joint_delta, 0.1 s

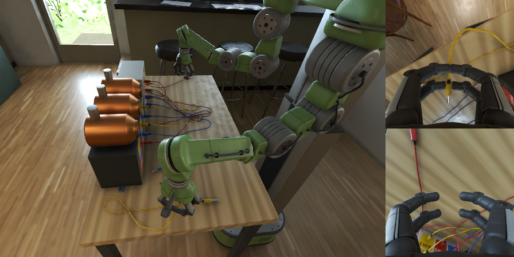R joints 46 -8 77 38 129 135 -47, 392 -521 99, -1 0 -100, -65 76 0, 34, tips 18 -25 131, 18 25 130, -18 25 130, -18 -25 131. L joints 19 -12 76 44 128 140 -100, 488 326 92, -2 -4 -100, 88 -48 0, 0, tips 18 5 129, 18 -4 129, -18 -13 128, -18 10 128. Torso joints 708. Base. Camera 519 620 672, -14 -74 -66, -99 13 6

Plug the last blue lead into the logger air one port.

R500500500500500500500499t500500500i500500500m500501500r500499500 L511505503489497502481500t500482486i500528475m500528479r500473477 B500500500
